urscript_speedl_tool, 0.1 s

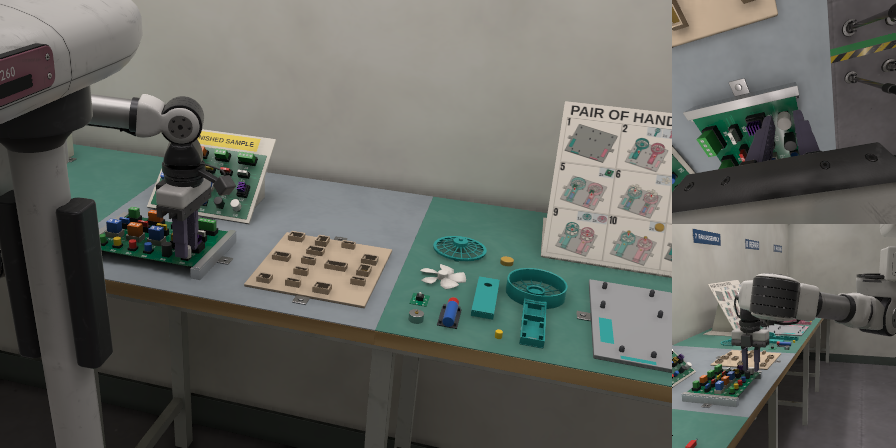R -230 580 1156, -1 100 0, -28 0 -96, 26. Camera 1427, 2 41 91, 100 -5 0

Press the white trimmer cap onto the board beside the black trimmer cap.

speedl(in_tool([0.000, 0.000, -0.046, 0.00, 0.00, 0.00]), a=5)
rq_move(195)
